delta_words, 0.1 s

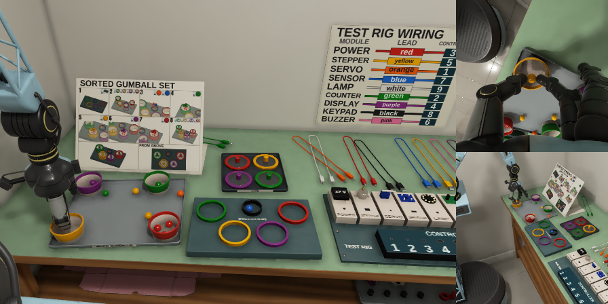R -405 609 636, -1 100 0, -43 -1 90, 16, tips 0 -21 176, 30 96 175, 0 18 178, -30 100 174. Camera 679, 1 54 84, 100 -1 0

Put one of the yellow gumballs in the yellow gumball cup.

R down 2 open 1t500500500i500501499m500501500r500502499
